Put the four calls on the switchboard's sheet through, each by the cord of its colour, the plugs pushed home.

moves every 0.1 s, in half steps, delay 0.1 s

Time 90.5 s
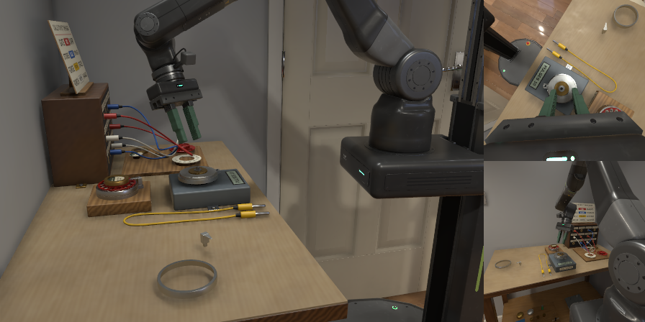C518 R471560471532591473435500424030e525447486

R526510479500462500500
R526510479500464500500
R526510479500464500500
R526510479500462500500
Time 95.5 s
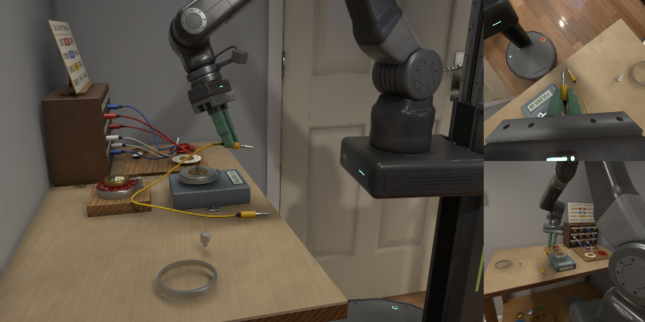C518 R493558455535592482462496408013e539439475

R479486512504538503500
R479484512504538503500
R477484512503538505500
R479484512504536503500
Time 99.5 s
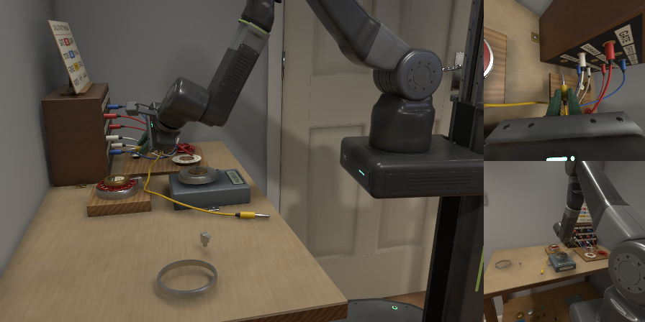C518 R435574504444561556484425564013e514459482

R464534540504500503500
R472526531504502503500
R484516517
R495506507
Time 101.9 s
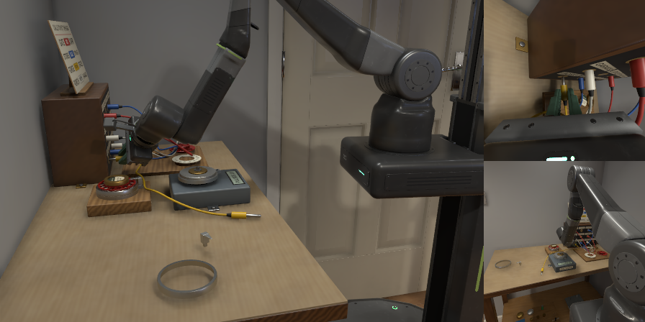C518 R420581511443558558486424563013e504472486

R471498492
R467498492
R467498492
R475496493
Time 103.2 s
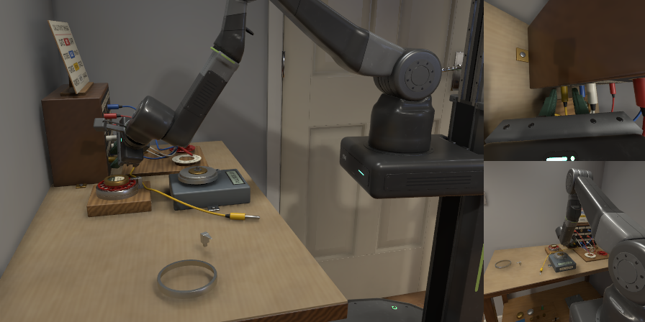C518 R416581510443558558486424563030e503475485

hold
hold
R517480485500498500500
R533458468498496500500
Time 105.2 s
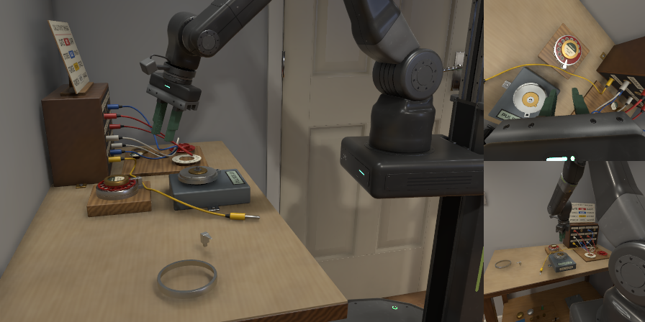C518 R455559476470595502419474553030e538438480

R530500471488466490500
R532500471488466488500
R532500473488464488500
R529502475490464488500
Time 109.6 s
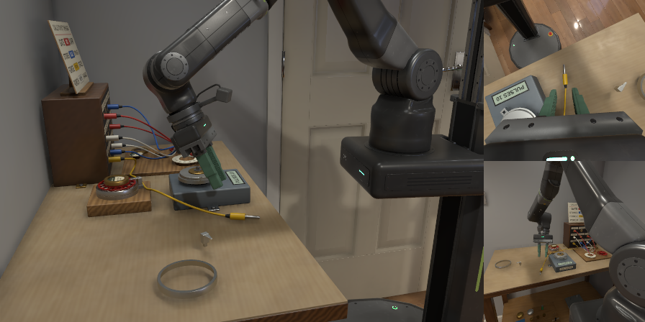C518 R488575443542591494486500401030e526454462

R527550497
R523544496
R521538498
R516530499
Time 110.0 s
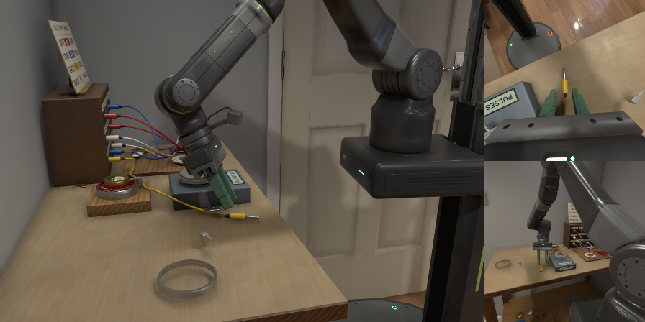C518 R493586442542590494487499401030e524459459

R514526501
R510514500
R504504501
hold
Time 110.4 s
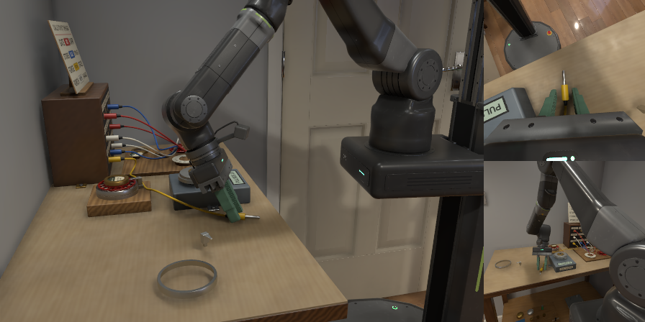C518 R496592441542591494486499401030e522461457

R500498502500500500470
hold
hold
hold
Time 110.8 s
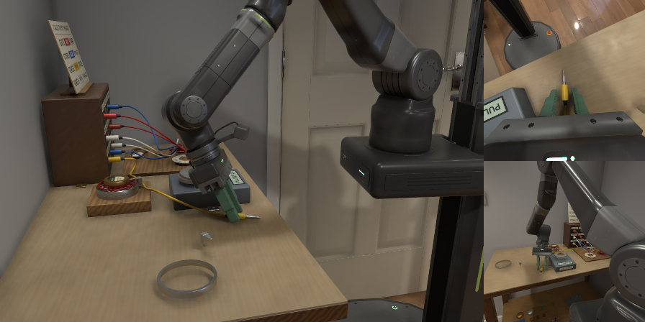C518 R495592441542590494486500401018e522461457

hold
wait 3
R502470500500506500500
R502438500500512500500
R497412504500518500500
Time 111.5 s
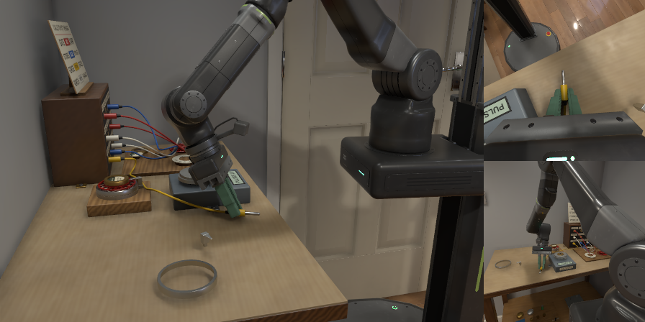C518 R495587441542591493483500401013e523460457

R493402507500524500500
R484406511500530500500
R477422516500534498500
R470442521500536498500
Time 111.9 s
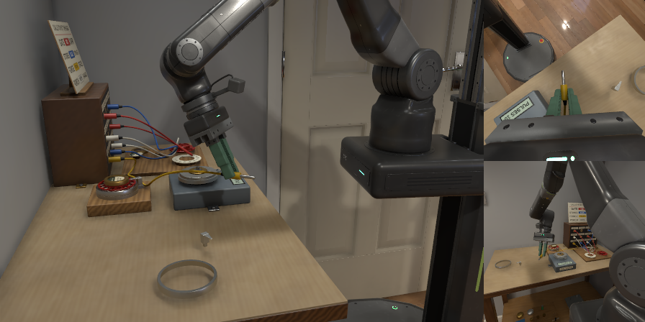C518 R493568442539591485465500406013e531448465

R467456522500538500500
R467462524500538500500
R465464524500536500500
R465466524500536500500
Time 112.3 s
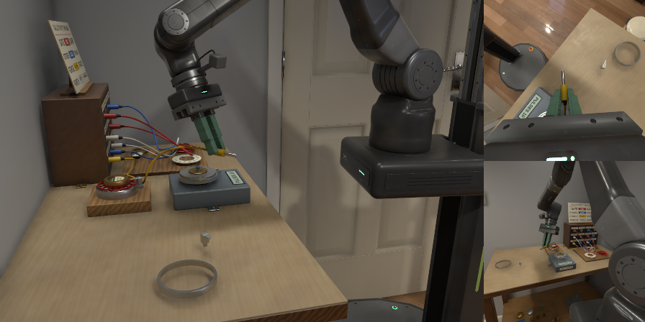C518 R485559447534590475440500420013e534443473

R465466524500538500500
R465464524500538500500
R465464526500536500500
R464466528500536500500
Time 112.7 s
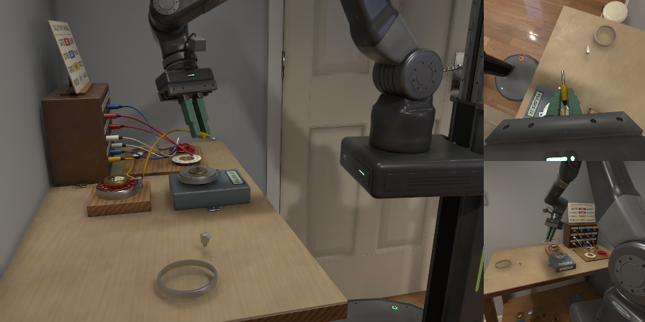C518 R477551452526590466420500440013e535440479

R464468530500538500500
R465472532500538500500
R467474534500538502500
R467476536500536502500
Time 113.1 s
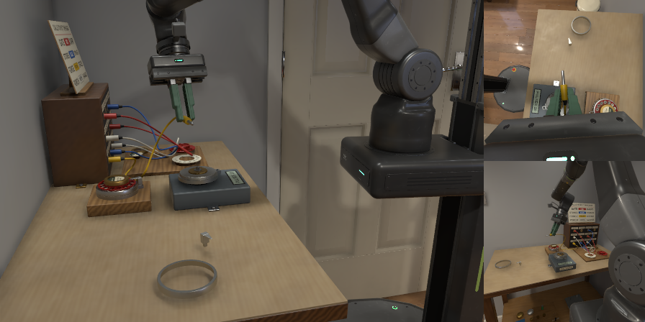C518 R469545459516590460407501465013e536438485

R468478541500536500500
R467480543500538500500
R467482545500538500500
R471484547500536500500
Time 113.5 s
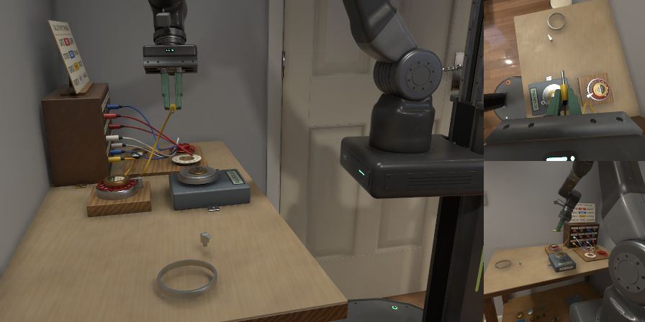C518 R462541468504590457400500492013e538437490

R470486551500536500500
R472488554502538500500
R471492556502538500500
R473492558500538500500
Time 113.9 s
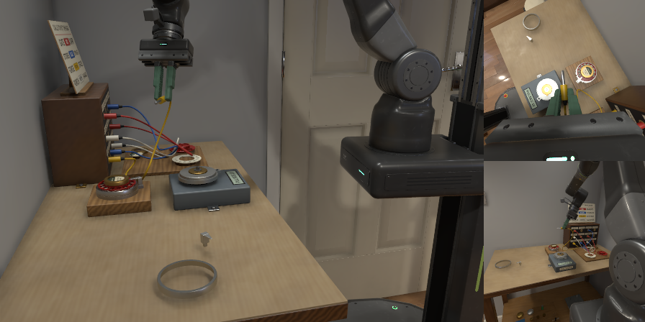C518 R455538479492591458402501520013e539436494

R470494560500538500500
R472494560500536500500
R472494560502536500500
R472492560502538502500
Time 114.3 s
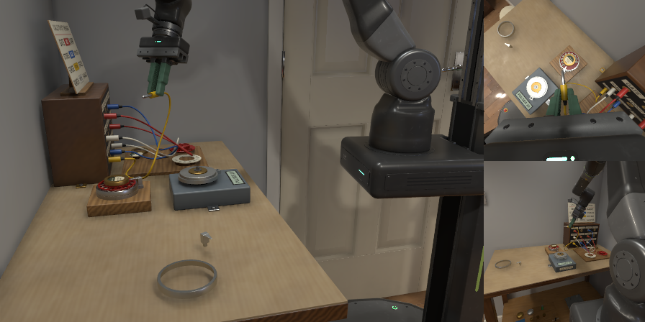C518 R448537492481591462411501546013e539436499

R473492558500538502500
R472492560500538500500
R472494560500536500500
R472496560502536500500
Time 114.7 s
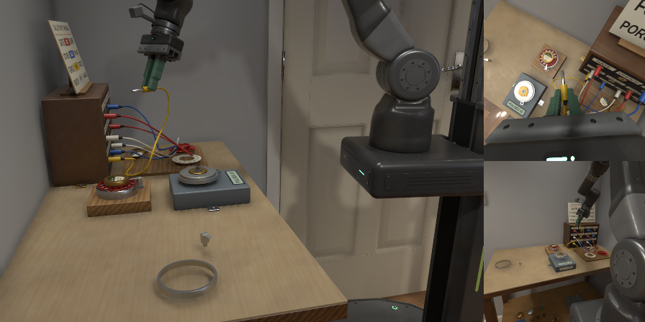C518 R442536505471591469428501569013e538436503

R474498560502538500500
R478510563500538500500
R482526564500538500500
R486546564500538500500
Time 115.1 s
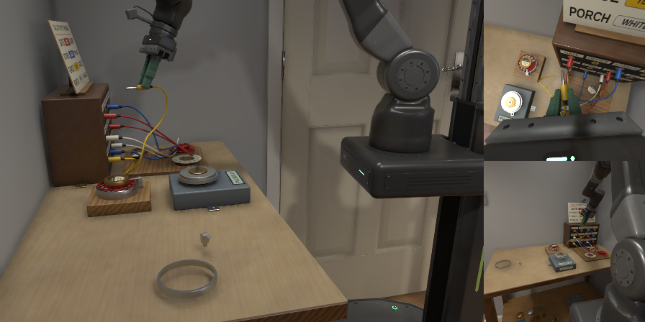C518 R436537518464591478450501586013e536438506

R486560563502536500500
R471562547502530500500
R454552526502522500500
R452536507500514500500
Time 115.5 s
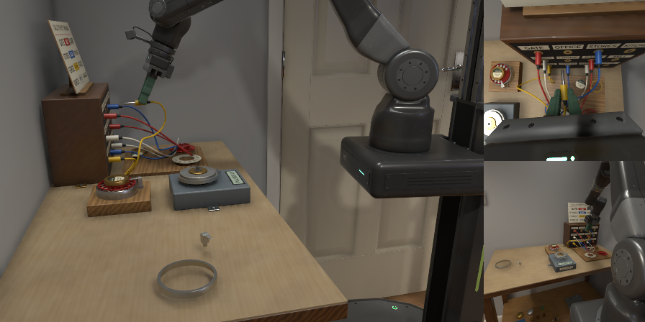C518 R431550530460591488472501596013e529444510

R460518495500508502500
R479506494
R493500497
R498498498
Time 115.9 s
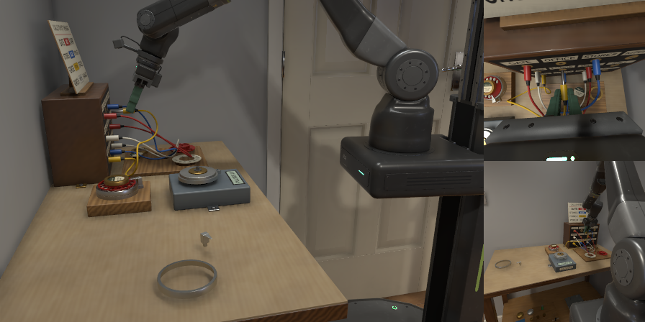C518 R423554530459591490478501597013e522450510

hold
hold
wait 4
R503498496
hold
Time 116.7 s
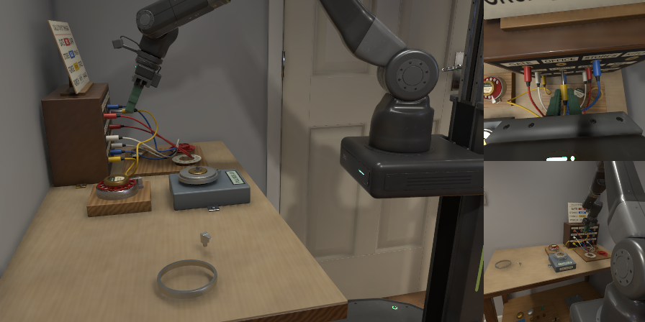C518 R423554530459591490477501597013e521450510

hold
hold
hold
R496496497
R491494496500502500500
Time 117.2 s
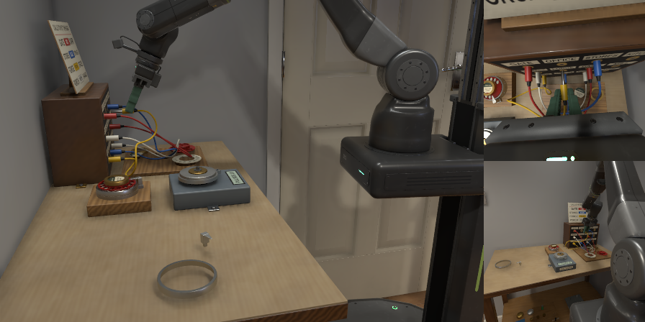C518 R423554529459591490477501597013e521450509

R489496496
R489498496
R487498495
R485498495
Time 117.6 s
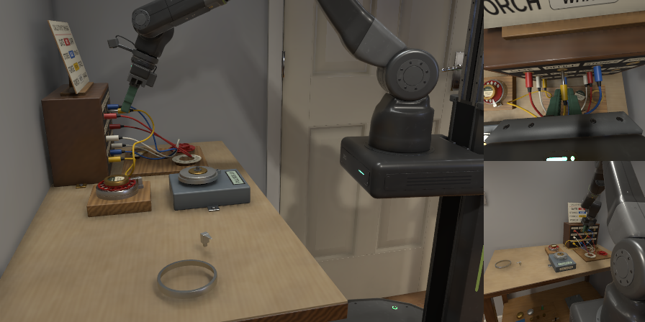C518 R420554528459591490478501598013e520451509

R481496494
R477498494
R473498493
R469498492
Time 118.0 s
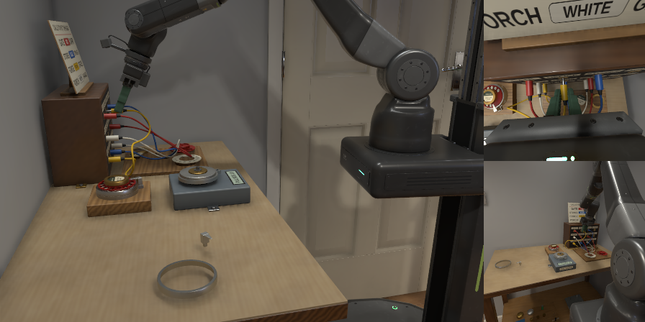C518 R416553527459591490478501598013e517454509

R467498492
R467498492
R475498493
hold
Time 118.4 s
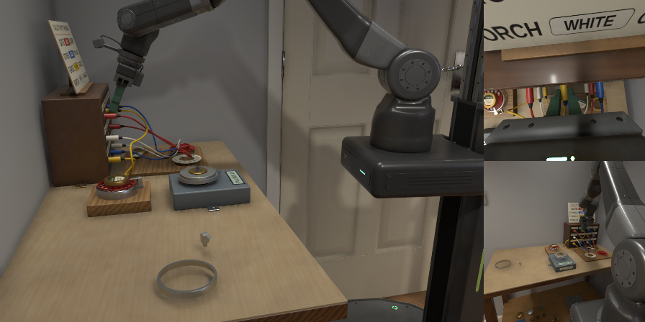C518 R413553527462592490478501598013e514458508

hold
R488498498
R500498500500500508517
R504498501
hold
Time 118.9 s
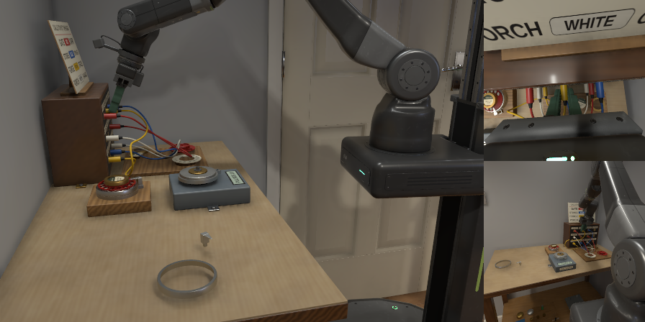C518 R413553527461592491478501598013e515457508

hold
hold
hold
hold
hold
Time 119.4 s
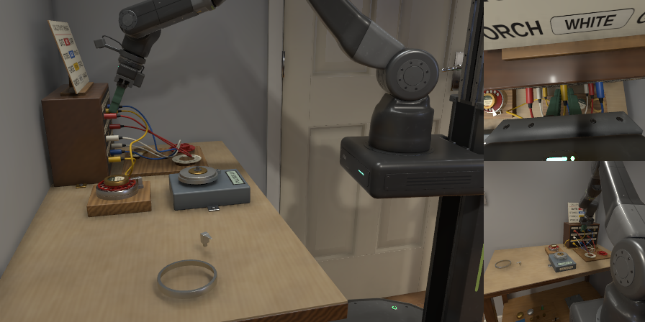C518 R413554527460591491478500598013e515456508

hold
hold
hold
hold
R516474503
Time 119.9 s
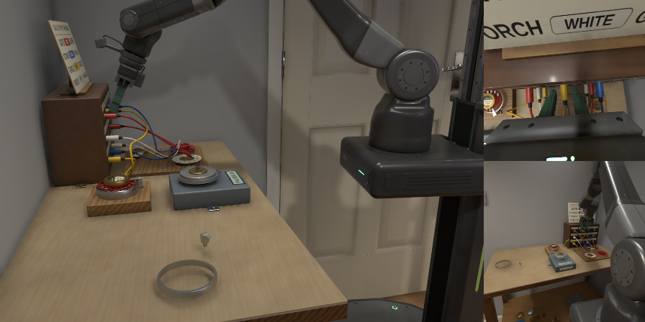C518 R413553527459591490478500598030e516456508

R533450506500500500540
R559440513500500500540
R578448519500500500540
R592464528500500500540
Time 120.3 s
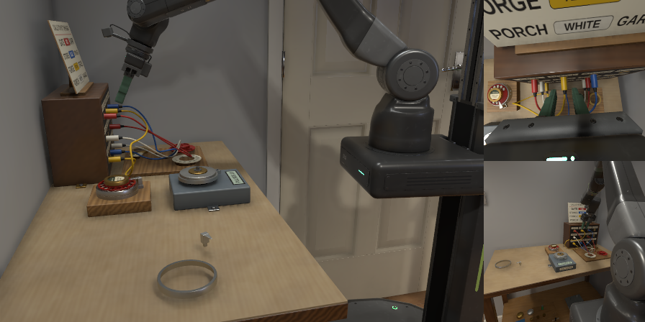C518 R419545528459591490478500598030e522449509

R600482533500500500540
R601492537500500500540
R601494535500500498528
R601496535
